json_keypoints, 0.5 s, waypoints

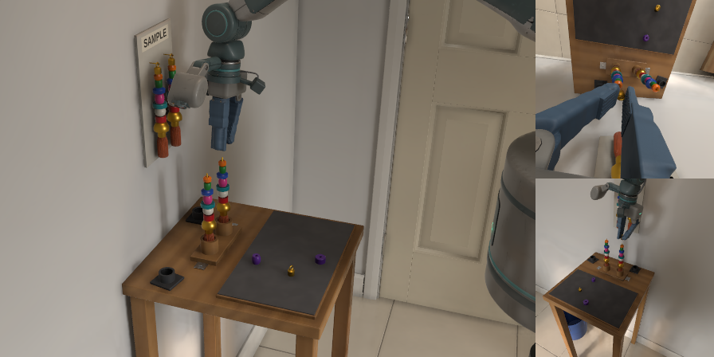R 719 127 1029, 0 13 -99, -7 99 13, 11. Base. Camera -44 1178 1609, 47 -76 -45, -85 -53 1
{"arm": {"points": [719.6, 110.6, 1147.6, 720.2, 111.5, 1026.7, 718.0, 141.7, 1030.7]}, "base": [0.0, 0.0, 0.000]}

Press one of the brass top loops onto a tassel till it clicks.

{"arm": {"points": [719.7, 109.5, 1125.4, 720.3, 111.6, 1004.6, 718.3, 139.4, 1008.3]}, "base": [-0.1, 0.0, 0.000]}
